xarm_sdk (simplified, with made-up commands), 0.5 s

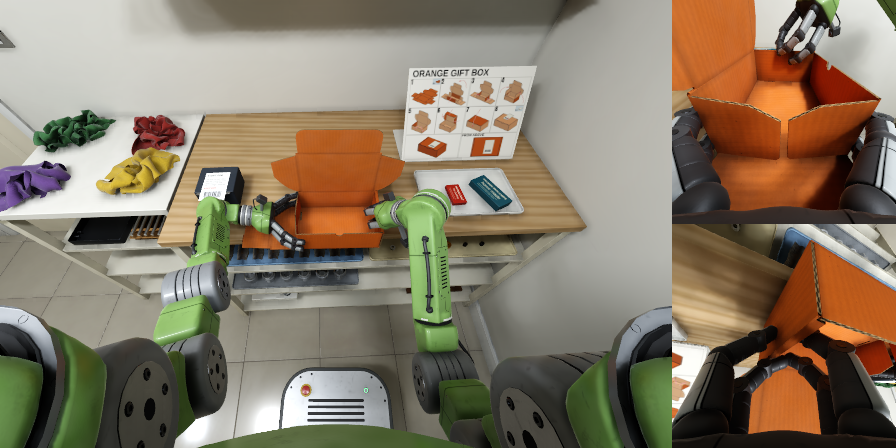R 555 -114 954, 57 25 -78, -45 89 -5, 6, tips 19 -13 145, 18 9 144, -18 7 146, -18 -2 141. L 551 97 919, 3 -98 -21, -100 -3 0, 126, tips 18 84 139, 18 -85 138, -18 -85 139, -18 85 139. Base. Head 0 56. Camera 100 2 1570, 56 0 -83, 0 -100 0
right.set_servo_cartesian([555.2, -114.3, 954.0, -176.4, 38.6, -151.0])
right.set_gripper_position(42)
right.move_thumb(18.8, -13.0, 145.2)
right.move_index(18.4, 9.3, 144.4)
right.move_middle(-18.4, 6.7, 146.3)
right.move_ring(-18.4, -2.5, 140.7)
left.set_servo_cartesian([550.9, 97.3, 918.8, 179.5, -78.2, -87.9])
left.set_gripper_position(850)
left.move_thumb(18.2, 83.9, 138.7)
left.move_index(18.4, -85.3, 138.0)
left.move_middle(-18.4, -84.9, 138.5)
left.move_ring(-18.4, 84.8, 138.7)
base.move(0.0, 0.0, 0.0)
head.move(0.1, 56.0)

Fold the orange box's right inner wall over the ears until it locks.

right.set_servo_cartesian([549.2, -114.7, 953.8, -179.4, 43.1, -154.1])
right.set_gripper_position(101)
right.move_thumb(18.9, -19.0, 145.2)
right.move_index(18.4, 15.5, 145.0)
right.move_middle(-18.4, 13.7, 146.1)
right.move_ring(-18.4, -9.6, 141.8)
left.set_servo_cartesian([552.1, 95.6, 917.1, 179.3, -78.0, -87.9])
left.move_thumb(18.2, 76.4, 142.8)
left.move_index(18.4, -70.6, 144.4)
left.move_middle(-18.4, -64.4, 145.8)
left.move_ring(-18.4, 61.4, 146.7)
